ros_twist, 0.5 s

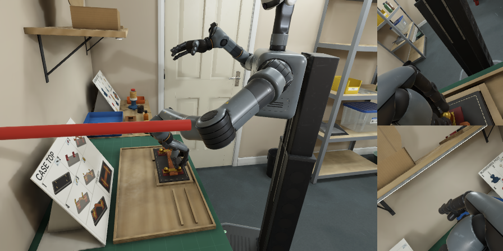R 460 -119 1330, 35 85 -40, 91 -40 -5, 96, tips 17 -13 122, 29 106 123, 6 107 125, -18 107 121. L 399 159 876, 0 1 -100, 77 64 0, 7, tips 17 -32 124, 24 -57 125, 6 -55 125, -13 -40 67. Base. Camera 218 1036 1440, 15 -91 -38, -98 -19 5

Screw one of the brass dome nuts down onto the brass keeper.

right_twist: {linear: {x: 0.000, y: 0.000, z: 0.000}, angular: {x: 0.00, y: 0.00, z: 0.00}}
right_gripper: {position: 0.096}
right_thumb: {thumb_x: 0.000, thumb_y: 0.000, thumb_z: 0.000}
right_index: {index_x: 0.000, index_y: 0.000, index_z: 0.000}
right_middle: {middle_x: 0.000, middle_y: 0.000, middle_z: 0.000}
right_ring: {ring_x: 0.000, ring_y: 0.000, ring_z: 0.000}
left_twist: {linear: {x: 0.003, y: -0.001, z: 0.000}, angular: {x: -0.01, y: 0.02, z: -1.94}}
left_gripper: {position: 0.000}
left_thumb: {thumb_x: 0.003, thumb_y: -0.012, thumb_z: -0.004}
left_index: {index_x: -0.001, index_y: 0.002, index_z: -0.002}
left_middle: {middle_x: 0.000, middle_y: 0.000, middle_z: 0.000}
left_ring: {ring_x: 0.000, ring_y: 0.000, ring_z: -0.009}
cmd_vel: {linear: {x: 0.000, y: 0.000}, angular: {z: 0.000}}
